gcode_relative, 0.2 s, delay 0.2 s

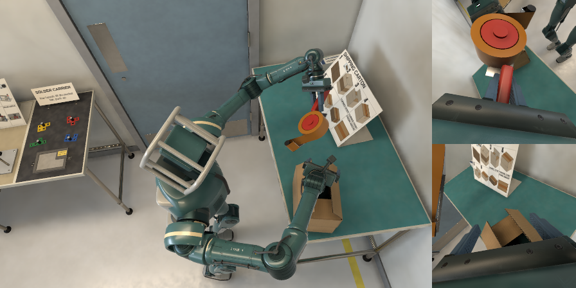R 535 125 313, 33 67 -66, 90 -43 0, 107. L 518 343 410, 13 -67 -73, -66 49 -57, 22. Base. Camera 276 -472 1468, -14 51 -85, 99 8 -11

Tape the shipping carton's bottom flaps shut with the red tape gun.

T1 G91 G1 X0.7 Y0.7 Z-13.7 A2.3 B-1.0 C-3.6 S105.0
T2 G91 G1 X7.7 Y-23.3 Z10.6 A-0.9 B-4.4 C-1.9 S0.5
